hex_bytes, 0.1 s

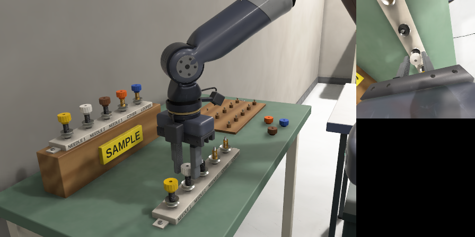R 0 346 632, 0 100 0, 78 0 -62, 33. Base. Camera 410, -2 35 94, 100 5 0

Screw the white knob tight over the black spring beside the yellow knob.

8008008007F8800558B2E800800800
